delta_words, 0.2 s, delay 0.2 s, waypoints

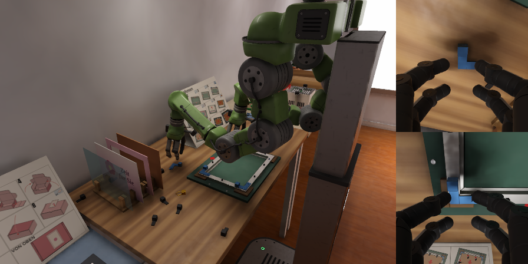R 157 590 1120, -12 99 10, -56 2 -83, 24, tips 18 -20 147, 18 20 147, -18 20 146, -18 -20 146. L -123 603 1012, -12 99 3, -28 0 -96, 30, tips 18 23 147, 18 -23 147, -18 -23 147, -18 23 147. Base. Camera 668, -2 44 90, 100 3 0

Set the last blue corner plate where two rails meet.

R right 0 close 1t500499500i500501500m500500500r500500500 L down 15 tipaway 0i500500500m500500500r500500500 B499500500
